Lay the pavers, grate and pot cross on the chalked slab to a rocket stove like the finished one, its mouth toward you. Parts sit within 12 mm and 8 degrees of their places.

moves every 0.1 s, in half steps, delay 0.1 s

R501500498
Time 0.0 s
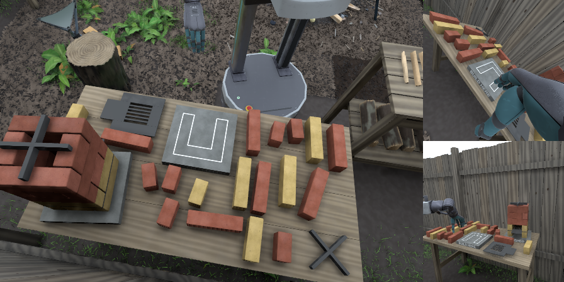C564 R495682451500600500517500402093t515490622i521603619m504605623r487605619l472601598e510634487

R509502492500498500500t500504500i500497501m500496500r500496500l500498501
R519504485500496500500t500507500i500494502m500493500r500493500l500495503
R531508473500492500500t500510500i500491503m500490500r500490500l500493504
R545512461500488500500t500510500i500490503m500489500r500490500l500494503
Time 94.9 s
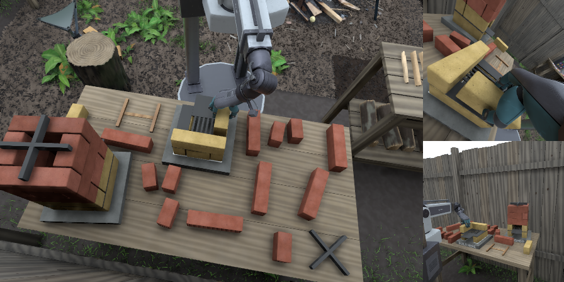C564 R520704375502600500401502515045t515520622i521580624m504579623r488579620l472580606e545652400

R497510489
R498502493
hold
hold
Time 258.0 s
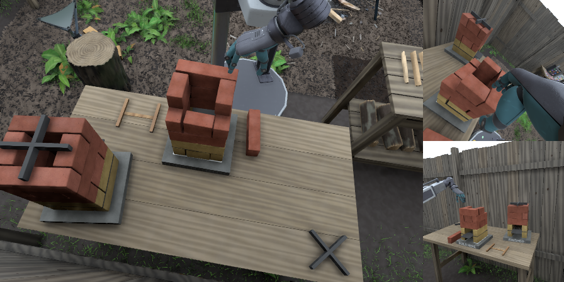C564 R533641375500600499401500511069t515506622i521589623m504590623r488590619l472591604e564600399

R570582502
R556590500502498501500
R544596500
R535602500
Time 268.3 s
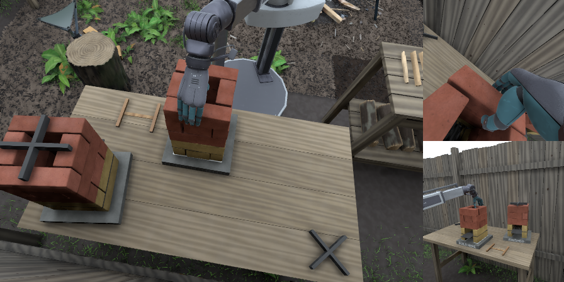C564 R497658351499600501483501401069t511508622i520591622m505592624r489592619l472594602e512613399

Ri501498501r499501500
Ri500499500m500499500
Ri500502499r500499500
Ri500503499
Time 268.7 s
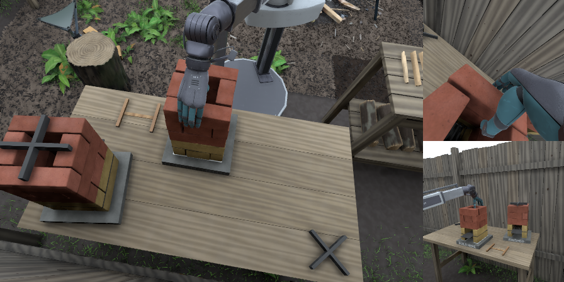C564 R497659351499600501483501401078t509501621i521591622m504596623r487596619l472594602e512614399

Ri500500501
Ri500497501
Ri500499500
Ri500502499
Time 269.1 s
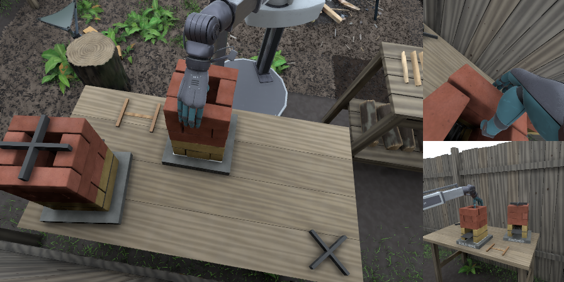C564 R497659351499600501483501401078t509501621i521592622m504595623r487595619l472594602e512614399

R501502498
Ri500499500
Ri500496501
R501500498
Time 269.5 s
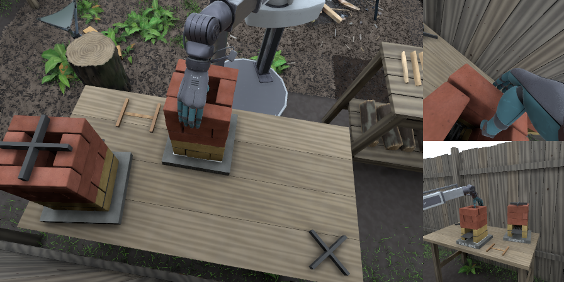C564 R497659351499600501483501401079t509501621i521594621m504595623r487595619l472594602e512614399

hold
Ri500501500
R501492498t506500501i500504500m500499500r500499500l500499500
R501480498
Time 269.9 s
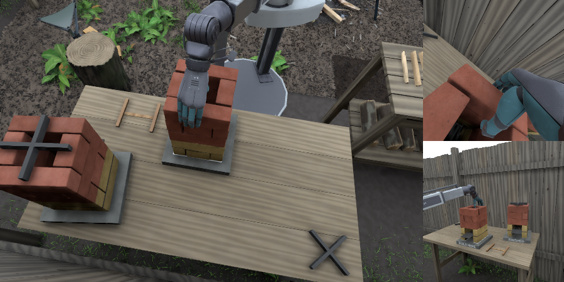C564 R497659351499600501483501401077t509501621i521590622m504595623r487595619l472594602e512614399

R502462499
R503444497l500499501
R510426493
R523414484
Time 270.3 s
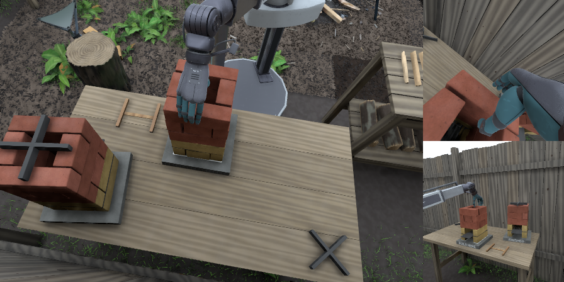C564 R497651350499600501483501401079t515501622i521594622m504594623r487595619l472593602e512607399

R546426472500498500500l500501500
R570462458500496500500
R583502451500494500500
R583534451
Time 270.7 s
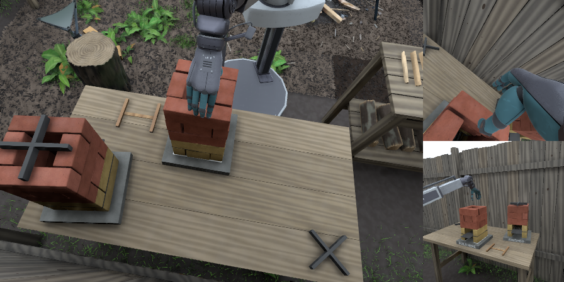C564 R507636345498600501484501401079t515501622i521594622m504594623r487595619l472593603e519595393

R578552452498496499500
R575562455498496499500
R573568456499496498500
R568570459501496498500
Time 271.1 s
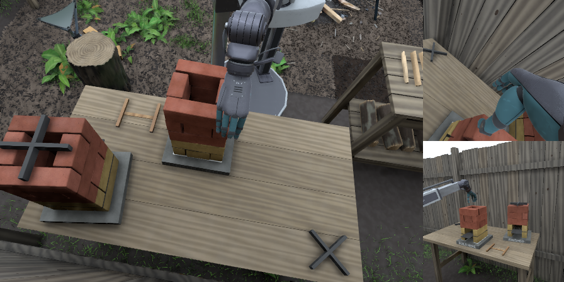C564 R525647334498600501488501401079t515501622i521594622m504594623r487595619l472594602e534604384

R568572459500496500500
R565574461498496499500
R565576461498496499500
R563576462500496500500
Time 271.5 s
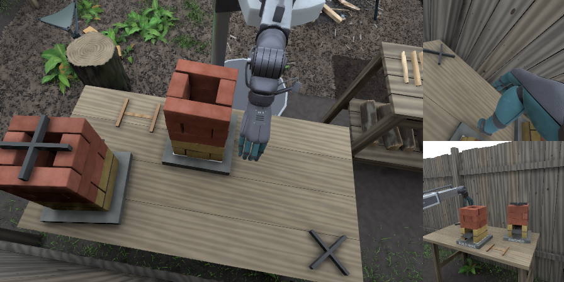C564 R540663325499600501491501400079t515501622i521594622m504594623r487595619l472594602e545617377

R563576462500496500500
R562576464498496499500
R562576464
R563576462498496499500
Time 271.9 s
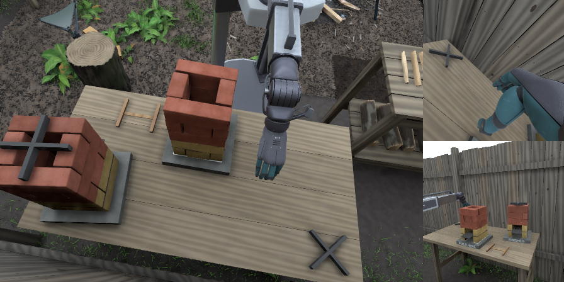C564 R554680317499600501494501400079t515501622i521594622m504594623r487595619l472594602e557632369

R563578462
R562576464501496498500
R563578462
R563576462498498499500
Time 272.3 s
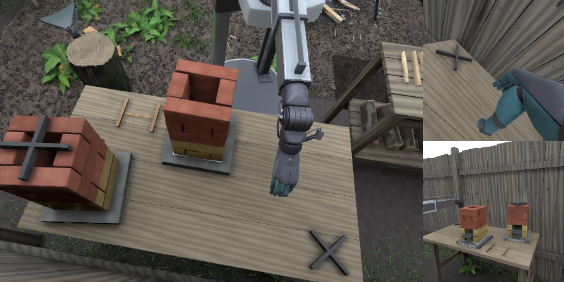C564 R569697309499600501497501400079t515501622i521594622m504594623r487595619l472594602e568647361

R561576463498496499500
R562576464
R558572465500496500500
R553564467498496499500
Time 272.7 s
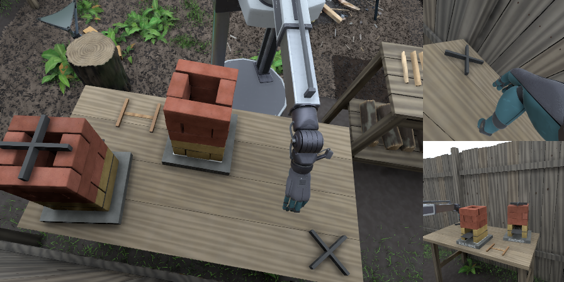C564 R583715300499600500499500400079t515501622i521594622m504594623r487595619l472594602e580662353

R543550475
R530538484
R517522490
R507508496501498498500
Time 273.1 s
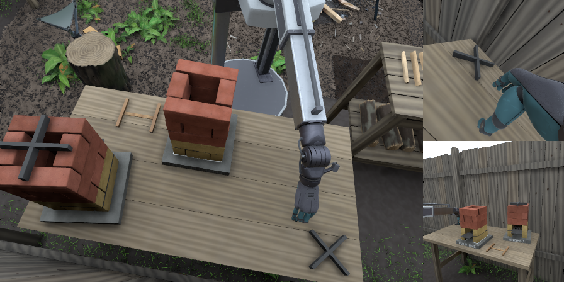C564 R592727295499600500500500400079t515501622i521594622m504594623r487595619l472594602e587672347

hold
R498500499500500500500
hold
hold
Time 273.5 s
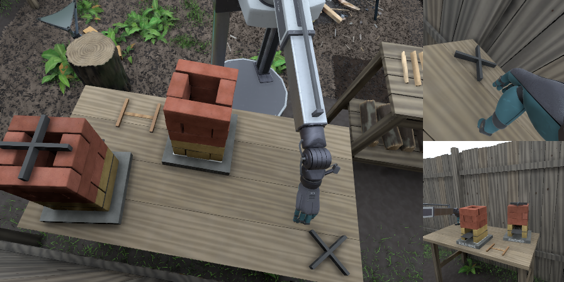C564 R593728294500600500501500400079t515501622i521594622m504594623r487595619l472594602e588673346

hold
hold
R498498501
hold
R498500499
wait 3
B507503500
